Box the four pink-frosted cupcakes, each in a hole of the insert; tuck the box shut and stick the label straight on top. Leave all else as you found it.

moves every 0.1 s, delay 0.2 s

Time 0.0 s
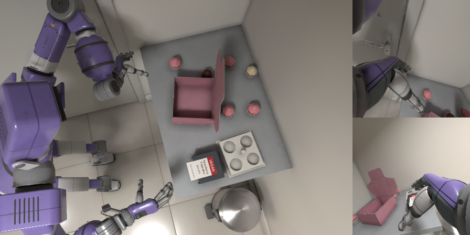C576 R480765249528551582594469487096t515488623i521606624m504606625r487607622e387792188 L462752365568566533556484418096t515512623i521394624m504394625r487393622e412692386

hold
B505499500
B517498499
B532496499
B545494499
B552492498
B553492498
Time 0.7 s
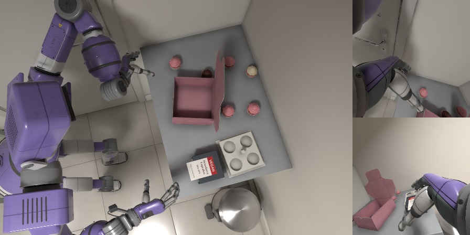C576 R489764249528551581594469487096t515488623i521606624m504606625r487607622e394792188 L471751365568565533555484418096t515512623i521394624m504394625r487393622e419692386

B549493498
B539494499
B525496499
B510499500
hold
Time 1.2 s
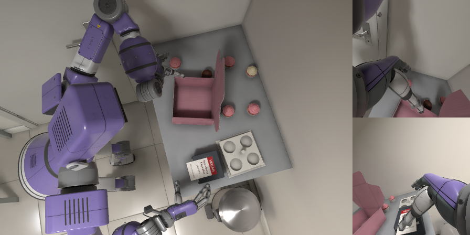C576 R516765248528551581594470487096t515488623i521606624m504606625r487607622e421792188 L499752364568566533555484418096t515512623i521394624m504394625r487393622e447692385

hold
hold
hold
hold
hold
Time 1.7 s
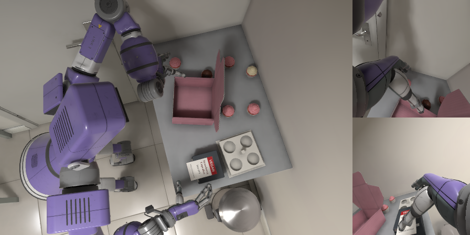C576 R516765248528551581594469487096t515488623i521606624m504606625r487607622e423792188 L499752364568566533555484418096t515512623i521394624m504394625r487393622e450692385

hold
hold
Li501500500r500508501
Li502500500m501500500r500538496
Li502500500m502500500r502563471
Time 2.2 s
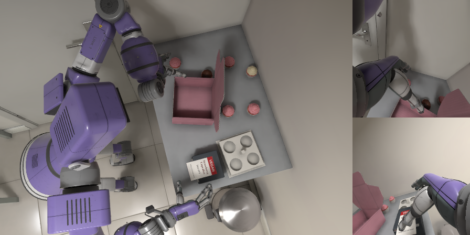C576 R517765248528551581594469487096t515488623i521606624m504606625r487607622e423792188 L499752364568566533555484418096t515512623i521394624m504394625r487393622e450692385

Lr502553450
Lr503527454
Lr501505473
hold
Lr500500495
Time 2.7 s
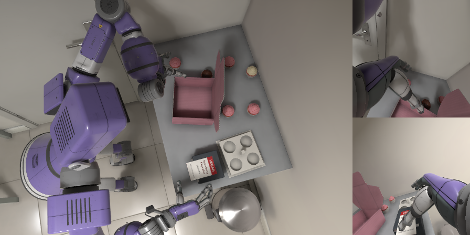C576 R517765248528551581594469487096t515488623i521606624m504606625r487607622e423792188 L499752364568566533555484418096t515512623i523394624m506394625r490460573e450692385

hold
Ri501500500r500492501
Ri502500500m501500500r500462496
Rm502500500r502437471
Ri502500500m502500500r502447450
Rr503473454
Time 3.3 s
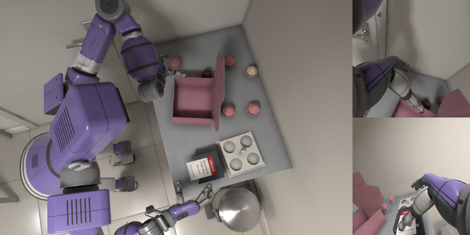C576 R517765248528551581594469487096t515488623i522605624m504606625r487593623e423792188 L499752364568566533555484418096t515512623i523394624m506394625r490460566e450692385

Rr501495473
Rr500500491
Rr500501495
R502501502498498498500t500505501i500492501m500494500 L502501498497499501500t500495501i501509501m500506500
R507503504495495495500t500511501i500486501m500489500 L506503495493497502500t500489501i501514501m500511500e503509503
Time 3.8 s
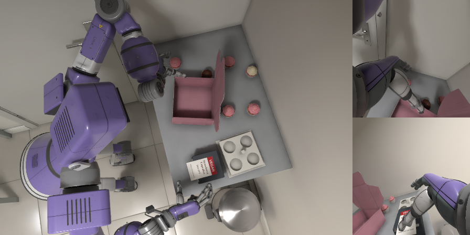C576 R517765248528551581594469487096t515488623i524605624m506606625r490540568e423792188 L499752364568566533555484418096t515512623i523394624m506394625r490460566e450692385

R513506507492492492500t500511501i500486500m500488500 L511505492487494503500t500489501i500514500m500512500e505512502
R517509512489488488500t500512500i500489500m500488500 L515508489482491504500t500488500i500504500m500512500
R520510514486485485500t500512500i500488500m500488500 L517508484478490505500t500495500i500504500m500505500
R522511514485484484500t500513500i500488500m500488500 L518507478475492505500t500495500m500505500
R523512515484484484500t500512500i500495500m500488500 L518505474473494505500t500491501i500507500m500504500r500499499
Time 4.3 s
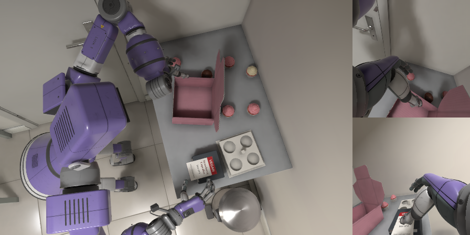C576 R521767251525557578590457503076t515500624i524589625m506593625r490541566e430789183 L503754360562574526563472428076t515500624i524409625m506407625r490460566e452695386

R523512516484483483500t500504500i500496500m500495500e537486495 L517503470472496504500t500498500i500501500m500502500r500499500
R523511516484483483500t500503500m500496500 L516500466472498503500i500499500
R522511516484483483500t500502500 L515496464471499502500r500500501
R522511515484484483500t501516498i499492499m500491498r500500498 L514492464472500501500
R522512516484484483500t500501500i500499500m500499500r500499500 L514489463472501500500e502506501
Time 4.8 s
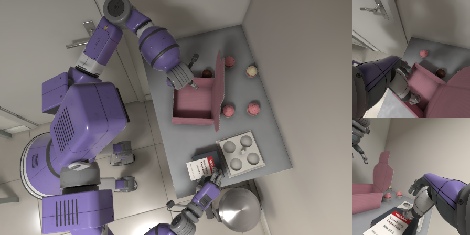C576 R534774259522572566567440544050t515514624i524578625m506579625r490541566e450781178 L512757343553584492574449455066t515493625i524413625m506412625r490459565e455699385

R521512516484483483500t500498500i500502500r500500501 L514485463471502500500e502506501
R521511516484483483500 L514480463471502499500
R521511515485484483500i500502500 L513477465472501498500
R522512515484484483500 L512473465471501497500
R521513516484484483500 L512469468471501496500
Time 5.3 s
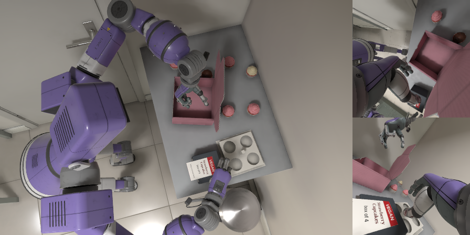C576 R546781267528582550528443577045t515517624i524577625m506577625r490540566e468777187 L520749321552569449574434487068t515495624i524412625m506412625r490460566e457703385

R521513516484483483500 L512465471471501496500
R521512515484483483500 L512463475471500496500
R521512515484484483500 L512461478472499496500
R521512515484484483500 L511458482472499496500e502511501
R519511513486486485500 L511457487472498496500e502511501
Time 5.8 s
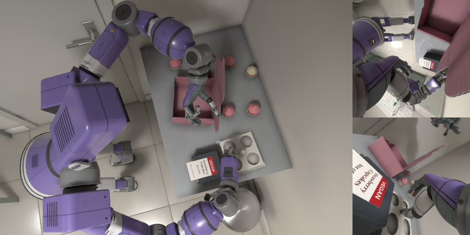C576 R558788275541584536485467593046t515516624i524577625m506577625r490540566e484771200 L527730303554530422571433523068t515495624i524412625m506412625r490460566e459710386

R515509511488488488500 L511456492472497496500
R511507508491491491500 L511455496472497497500
R507503505495495494500 L512455501472496497500
L512457506472495497500
R500501500 L512457511472494498500
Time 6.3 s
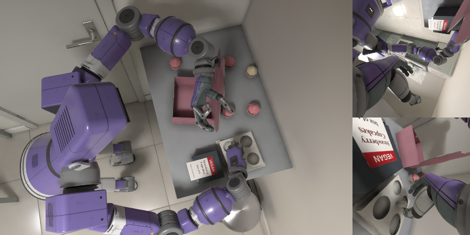C576 R568794281554579528457498590046t515516624i524577625m506577625r490540566e493764211 L534703297559484421565451558068t515495624i524412625m506412625r490460566e461717386

L513458516472493500500
L514462521472493501500
L514465526472492501500e504522496
L515470531473492502500
L515474534473492504500
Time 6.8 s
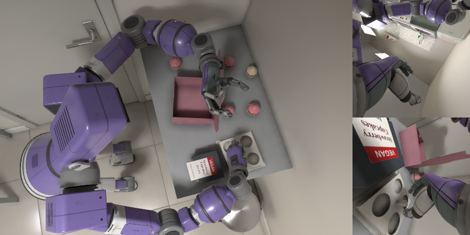C576 R569794282555579527456500590046t515516624i524577625m506577625r490540566e493764212 L542679305567448447556488582068t515495624i524412625m506412625r490460566e464727384

L516480537474491506500
L518485540474490507500
L518491543475490509500
L519498544475490511500
L518504543477490512500
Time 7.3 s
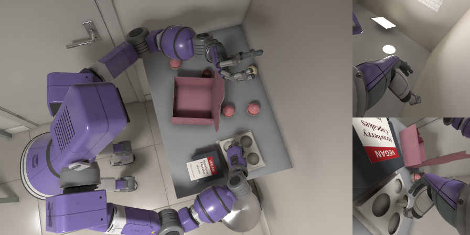C576 R569794282555579527456500590046t515516624i524577625m506577625r490540566e493764212 L551665326578439489540535584068t515495624i524412625m506412625r490460566e466741380

L519512544477490514500
L518518542479491516500
L518525540481492519500
L515530536483493521500
L513536532484494522500
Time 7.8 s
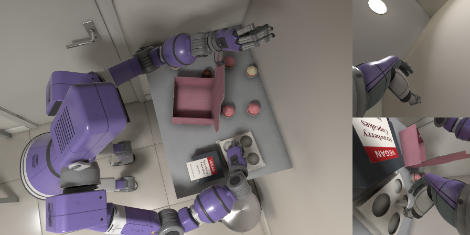C576 R569794282555579527456500590046t515516624i524577625m506577625r490540566e493764212 L563670352590465526511575565068t515495624i524412625m506412625r490460566e470756369

L511541529486496524500
L507543524490498525500
L502545520492500527500e490498513
L497545516494502527500
L491544513497504527500
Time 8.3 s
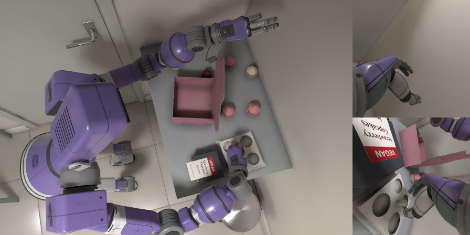C576 R569794282555579527456500590046t515516624i524577625m506577625r490540566e493764212 L570693370592515537470585542068t515495624i524412625m506412625r490460566e469761366

R500500500 L485543511499507527500
L479541509501510527500
L473536509503511526500
L469532509504512525500
L466526509504513522500
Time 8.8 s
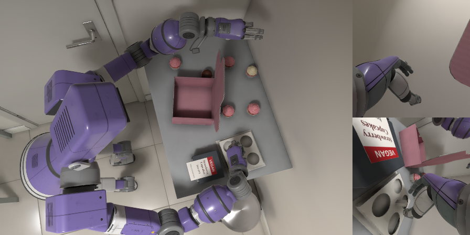C576 R569794282555579527456500590046t515516624i524577625m506577625r490540566e493764212 L563719377576559527435562544068t515495624i524412625m506412625r490460566e460757379

L470519508503512517500
L478513507503509512500
L487507504502505508500
hold
L499500500500501501500
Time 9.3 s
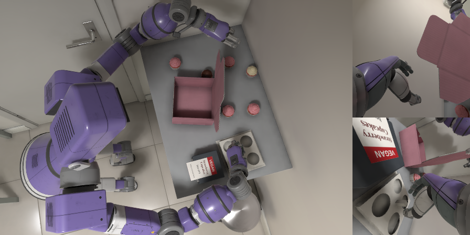C576 R569794282555579527456500590046t515516624i524577625m506577625r490540566e493764212 L546733381555581519429533563068t515495624i524412625m506412625r490460566e451750388

L500500500
hold
R501505501t500505500i500495500m500495500
R504514502
R506520503t500505500i500495500m500495500
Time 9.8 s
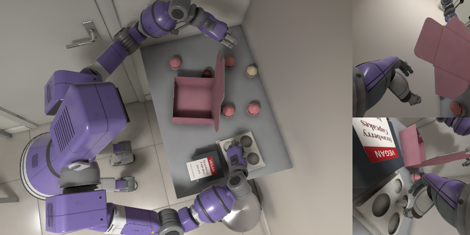C576 R569794282555579527456500590046t515516624i524577625m506577625r490540566e493764212 L545734381553583519430530565068t515495624i524412625m506412625r490460566e451749389

R507519504t500504500i500495500m500495500
R505513503t500504500i500495500m500495500
Ri500495500m500495500
R500501500t500504500i500495500m500495500 L500500500
Rt500504500i500495500m500495500
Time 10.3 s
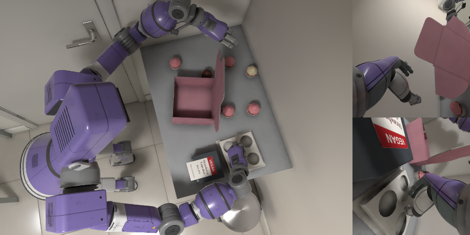C576 R572802283555579527456500590033t515522624i524570625m506570625r490540566e494765217 L545734381553583519430530564068t515495624i524412625m506412625r490460566e451749388

Rt500504500i500495500m500495500
Rt500504500i500495500m500495500
Rt499504500i500495500m500495500
Rt499504500i500495500m500495500
Rt500504500i500495500m500495500
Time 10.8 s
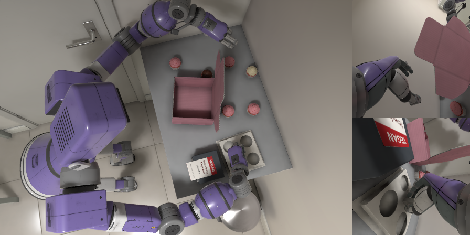C576 R572803283555579527456500590018t516528624i524562625m506561625r490540566e494765217 L545734381553583519430530565068t515495624i524412625m506412625r490460566e451749388

Rt500505500i500495500m500495500
Rt500502499i500499499m500499499
Rt501507498i499497499m500497498r500500499
Rt501513496i499495498m500495497r500500497
R500495500t502515496i498493498m500493497 L502505501499499501500
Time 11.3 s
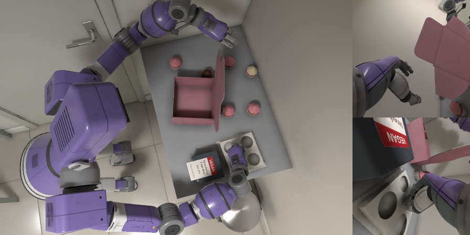C576 R572803283555579527456500590010t515531625i524556626m506556626r490540566e494765217 L545734381553583519430530565068t515495624i524412625m506412625r490460566e451749388

R500486500t501514496r500500497 L504513504498498503500
R499477498499501500500t501514495i498492497m499492496r500500497 L508524507497497505500
R497469494498502501500t501514496 L512534510496496507500
R494462488497504503500r500500497 L514541512496495508500
R490457482496507504500t500513496i499495498m500492496 L515546514495494510500
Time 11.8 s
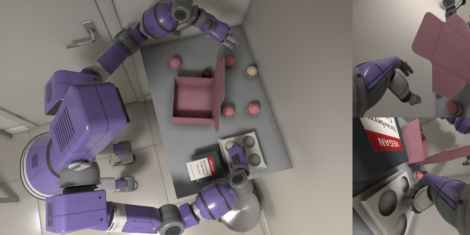C576 R572797283555579526456501590008t515533624i523557626m506556625r490541562e494763215 L547739383548586518427529562068t515495624i524412625m506412625r490460566e451750388

R487455478495509504500t499513496r500501497 L515548514494494510500
R487454477495509505500 L516547514495494510500
R484455478495509506500 L516547514495494510500
R480454480494509505500i500497499r500501498e503476481 L517549514495493510500
R472460485494508505500 L516547510497492510500
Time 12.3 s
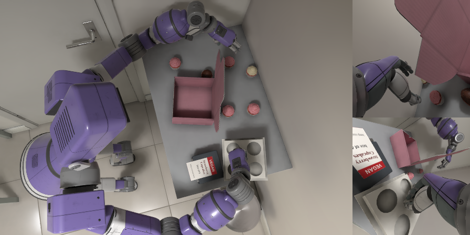C576 R566774273553584513468505595005t516534624i523553624m506556625r490541558e495756205 L554765390530594513416520551068t515495624i524412625m506412625r490460566e457754383

R463467492494507505500 L516541504500489511500
R456476501495505504500t498513495r500501499 L515533500502488509500
R452487510496503503500 L512523498502491507500
R451497516496501503500 L507512499502494504500
R450503520496499502500 L503505499
